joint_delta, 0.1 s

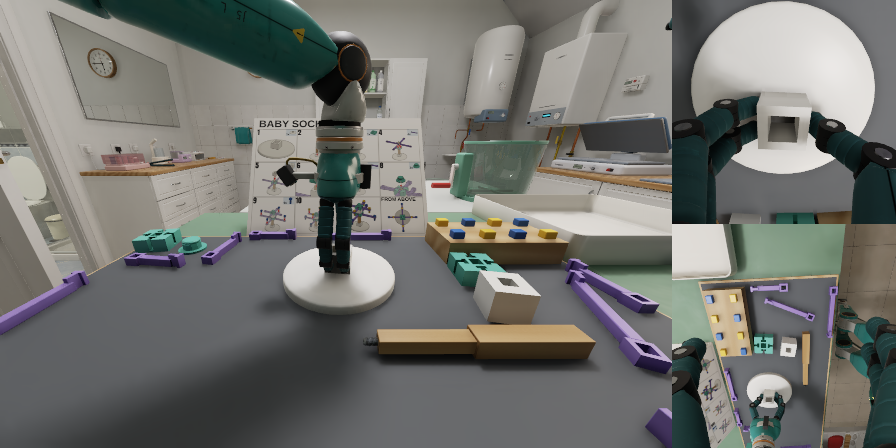R joints 111 88 -69 90 110 -113 -148, 432 -379 342, 0 -1 -100, -100 0 0, 126, tips 0 -75 146, 12 74 147, -12 74 147. L joints 105 30 -92 77 -80 74 59, 504 -4 50, 0 0 -100, 99 -14 0, 32, tips 0 24 145, 12 -25 147, -12 -25 147. Torso joints 469. Base. Head 0 20. Camera 201 0 210, 94 0 -34, 0 -100 0

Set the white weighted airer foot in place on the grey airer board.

R491500494545501525651484t500512500i500488500m500488500 L495500497502494495502487t500501500i500501500m500501500 B500500500
